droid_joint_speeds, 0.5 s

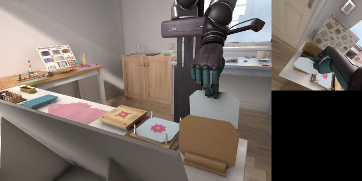R joints -55 57 -30 117 7 -17 45, 483 174 163, 1 5 -100, 99 -14 0, 0, tips 15 41 124, 24 51 126, 7 52 124, -10 40 63, -21 39 57. Torso joints 858. Base. Camera 974 199 331, -83 -46 -31, -46 88 -6

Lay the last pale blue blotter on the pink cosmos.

[0.33, -0.13, 0.24, 0.20, 0.63, -0.06, 0.75, 1.00, 0.000, 0.000, 0.000, 0.000, -0.003, 0.000, -0.001, -0.002, 0.000, 0.000, 0.001, -0.010, 0.000, 0.003, -0.008, -0.001, 0.000, 0.000, 0.000]
